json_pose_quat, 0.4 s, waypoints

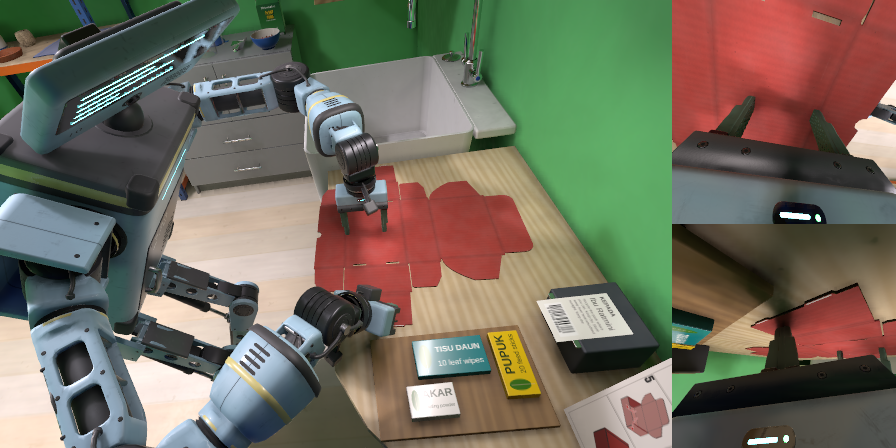R 573 -222 818, 51 46 -73, -79 58 -19, 0. L 545 12 815, 0 -1 -100, -100 5 0, 78. Base. Camera 543 -630 1460, -7 72 -69, 99 -3 -14
{"right": {"position": [0.573, -0.222, 0.818], "rotation": [0.359, -0.452, 0.812, 0.083], "gripper": 0.000}, "left": {"position": [0.545, 0.012, 0.815], "rotation": [0.005, 0.688, -0.725, 0.006], "gripper": 0.078}, "base": [0.000, 0.000, 0.000]}

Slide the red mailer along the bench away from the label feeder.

{"right": {"position": [0.573, -0.223, 0.830], "rotation": [0.352, -0.458, 0.811, 0.090]}, "left": {"position": [0.525, 0.009, 0.806], "rotation": [0.004, 0.707, -0.707, 0.009], "gripper": 0.079}}
